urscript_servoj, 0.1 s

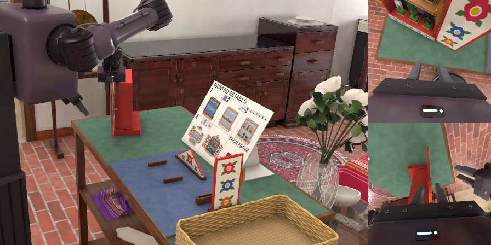R joints 107 -1 -113 98 -46 -4 134, 437 162 235, 24 35 -91, -82 57 0, 29. L joints 62 91 -107 136 -17 -38 -88, 365 269 133, 52 -10 -85, -20 -98 0, 41. Torso joints 827. Base. Camera -577 -1342 825, 64 67 -37, 74 -68 4
servoj([1.8681, -0.0143, -1.9728, 1.7075, -0.8096, -0.0663, 2.3463]) # right
rq_move(189) # right
servoj([1.0741, 1.5871, -1.8622, 2.3716, -0.2940, -0.6623, -1.5378]) # left
rq_move(160) # left
set_torso([0.827])
set_base([0.000, 0.000, 0.0000])

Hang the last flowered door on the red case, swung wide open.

servoj([1.9319, 0.0454, -1.9777, 1.7884, -0.7951, -0.0405, 2.2956]) # right
rq_move(182) # right
servoj([1.0730, 1.5855, -1.8634, 2.3696, -0.2914, -0.6625, -1.5391]) # left
set_base([0.000, 0.000, -0.0002])
